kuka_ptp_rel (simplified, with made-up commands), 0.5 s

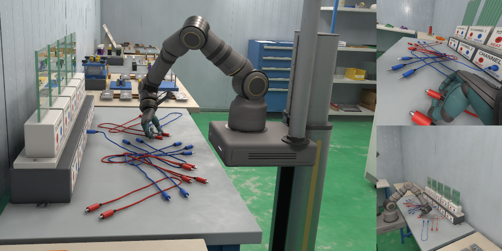R joints -10 46 -41 111 69 85 -112, 374 -14 4, -44 33 -84, 61 80 0, 12, tips 14 22 91, 14 57 92, 5 36 62. Torso joints 536. Base. Camera 496 1406 439, -15 -95 -26, -99 15 5

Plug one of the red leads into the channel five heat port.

PTP_REL {A1 -0.25, A2 0.01, A3 -0.22, A4 0.21, A5 0.12, A6 0.06, A7 -0.13}
GRIP(5.9)
SET_thumb({thumb_x 0.0, thumb_y 5.0, thumb_z -0.1})
SET_index({index_x 0.0, index_y -5.1, index_z 0.0})
